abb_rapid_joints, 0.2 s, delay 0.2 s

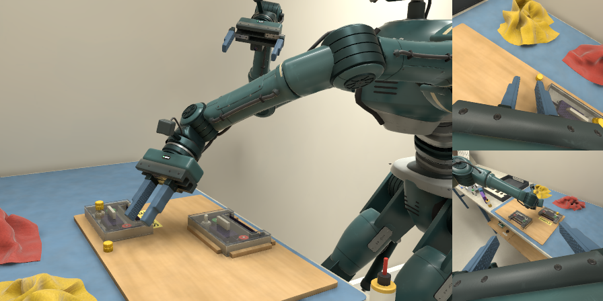R joints 53 37 -11 132 -97 89 2, 399 -106 338, 46 75 -47, 88 -45 15, 110. L joints 96 17 -124 67 -124 67 107, 683 232 67, 58 46 -67, 64 -77 2, 29. Torso joints 320. Base. Camera 713 972 350, -23 -95 -23, -97 23 1
T_ROB_R: MoveAbsJ [53.1,36.7,-11.3,132.3,-96.9,88.7,2.0], vmax, fine, tool0;
T_ROB_R: g_MoveTo 110.0;
T_ROB_L: MoveAbsJ [96.1,17.4,-124.0,66.6,-123.5,66.6,106.5], vmax, fine, tool0;
T_ROB_L: g_MoveTo 28.6;
Set_torso [319.7];
Set_base [0.0,0.0,0.0];

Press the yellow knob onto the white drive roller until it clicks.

T_ROB_R: MoveAbsJ [53.1,36.7,-11.3,132.3,-96.9,88.8,2.0], vmax, fine, tool0;
T_ROB_L: MoveAbsJ [94.8,20.9,-125.2,60.9,-123.9,43.7,87.2], vmax, fine, tool0;
